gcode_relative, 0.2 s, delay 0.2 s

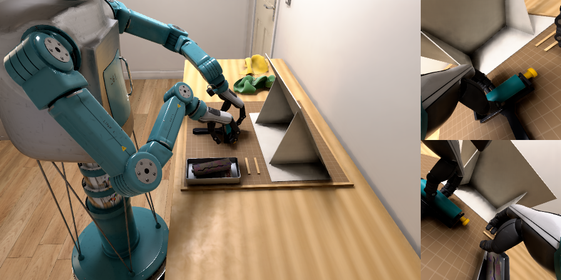R 463 -55 87, 21 0 -98, 98 -2 21, 28, tips 15 25 125, 21 68 126, 4 68 126. L 504 103 48, -13 -10 -99, -99 -2 13, 28, tips 13 -24 124, 21 -67 125, 4 -69 126. Camera 368 -809 638, 5 81 -59, 100 -6 0

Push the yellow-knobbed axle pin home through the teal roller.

T1 G91 G1 X-4.0 Y-5.2 Z7.0 A0.0 B0.0 C0.0 S49.9
T1 M100 (thumb) 0.0 -11.3 0.0
T1 M100 (index) 0.0 11.3 0.0
T1 M100 (middle) 0.0 11.4 0.0
T2 G91 G1 X0.0 Y0.0 Z0.0 A0.0 B0.0 C0.0 S15.8
T2 M100 (thumb) -2.0 17.1 4.0
T2 M100 (index) 0.1 -11.1 3.0
T2 M100 (middle) 0.0 -7.1 2.0
